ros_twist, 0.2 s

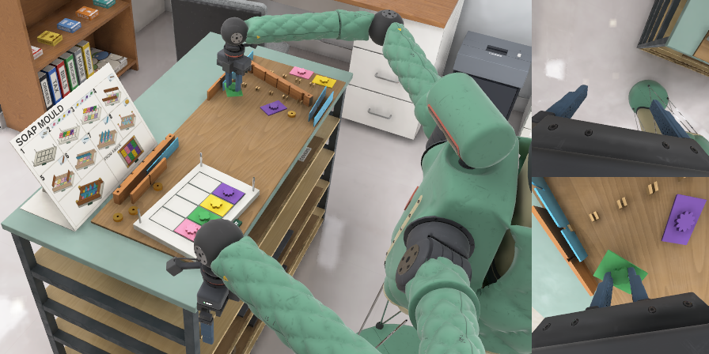R 812 -481 78, 0 0 -100, -96 27 0, 27. L 466 508 263, 0 0 -100, 0 -100 0, 110. Base. Camera 202 1159 1289, 20 -70 -68, -95 -32 5

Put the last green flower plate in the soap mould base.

right_twist: {linear: {x: -0.034, y: 0.205, z: 0.118}, angular: {x: 0.01, y: -0.01, z: 0.37}}
right_gripper: {position: 0.001}
left_twist: {linear: {x: 0.000, y: 0.002, z: -0.001}, angular: {x: 0.00, y: 0.00, z: 0.00}}
left_gripper: {position: 0.110}
cmd_vel: {linear: {x: 0.000, y: 0.000}, angular: {z: 0.00}}
